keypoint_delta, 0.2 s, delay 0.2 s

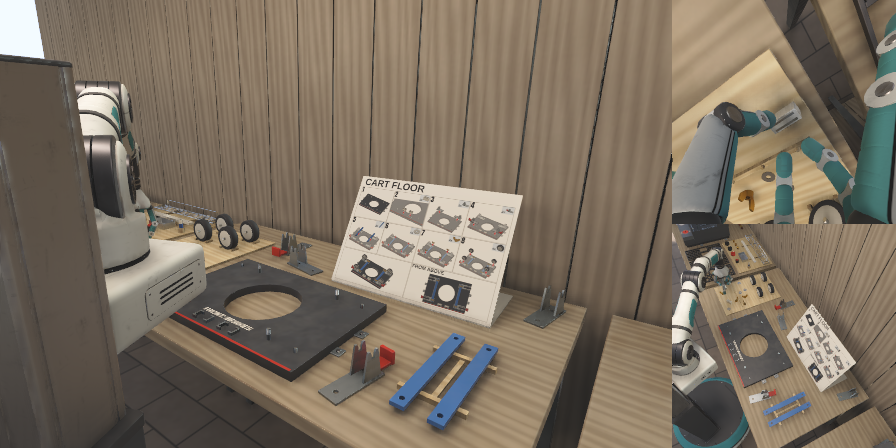R -601 400 1218, 0 100 0, 57 0 82, 38, tips 0 -27 147, 113 -37 129, 16 22 147, -15 22 147, -113 -37 129. Base. Camera 464, 0 28 96, 100 -1 0

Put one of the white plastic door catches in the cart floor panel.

R497525499500501502499500503i500500500m500500500r500500500l500500500
